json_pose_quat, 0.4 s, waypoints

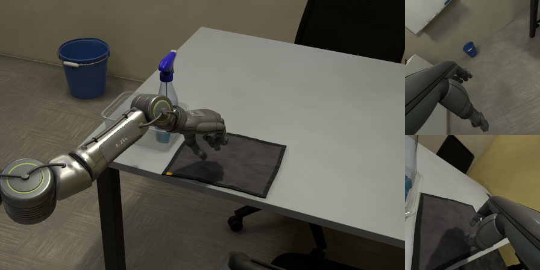R 605 -922 821, 19 -22 -96, 76 -58 29, 12, tips 18 34 148, 18 76 149, 8 52 88, -12 48 78, -25 46 71. L 729 265 759, 0 0 -100, -100 0 0, 114, tips 18 13 147, 25 -124 148, 5 -124 149, -15 -125 145, -33 -123 122. Camera -574 -1288 1694, 79 26 -56, 33 -94 2
{"right": {"position": [0.605, -0.922, 0.821], "rotation": [0.141, 0.888, 0.436, 0.040], "gripper": 0.012, "thumb": [0.018, 0.034, 0.148], "index": [0.018, 0.076, 0.149], "middle": [0.008, 0.052, 0.088], "ring": [-0.012, 0.048, 0.078], "little": [-0.025, 0.046, 0.071]}, "left": {"position": [0.729, 0.265, 0.759], "rotation": [0.000, 0.707, -0.707, -0.001], "gripper": 0.114, "thumb": [0.018, 0.013, 0.147], "index": [0.025, -0.124, 0.148], "middle": [0.005, -0.124, 0.149], "ring": [-0.015, -0.125, 0.145], "little": [-0.033, -0.123, 0.122]}}

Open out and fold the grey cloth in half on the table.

{"right": {"position": [0.584, -0.965, 0.818], "rotation": [0.108, 0.954, 0.237, 0.149], "gripper": 0.013, "index": [0.018, 0.077, 0.150], "middle": [0.007, 0.052, 0.088], "ring": [-0.013, 0.048, 0.078], "little": [-0.025, 0.047, 0.072]}}
